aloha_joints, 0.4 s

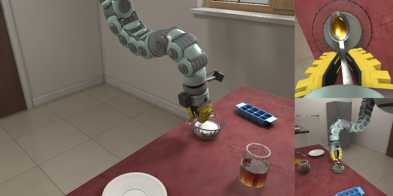R joints -79 6 -8 23 -1 -37 -87, 198 351 83, -25 5 -97, 16 99 1, 10. Torso joints 685. Camera 791 715 482, -63 -63 -45, -70 71 -1
[-1.386, 0.102, -0.146, 0.407, -0.023, -0.642, -1.522, 0.12, 0.685]

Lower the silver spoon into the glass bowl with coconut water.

[-1.622, 0.128, -0.109, 0.381, -0.226, -0.636, -1.358, 0.11, 0.685]
